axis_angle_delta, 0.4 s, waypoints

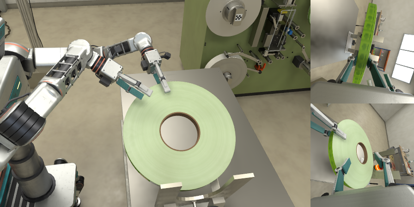R 645 -160 1370, 79 -28 -55, 26 -65 71, 88. L 750 -67 1294, 26 -88 -39, 2 -40 92, 30. Camera 561 -918 2045, 12 71 -69, 99 -15 2

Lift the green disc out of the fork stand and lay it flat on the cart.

right position: 9.9 -11.9 -7.6; rotation: 0.24 0.95 -0.18 18.2
left position: -0.2 0.2 0.6; rotation: -0.96 -0.22 -0.14 0.6; gripper: 0.0
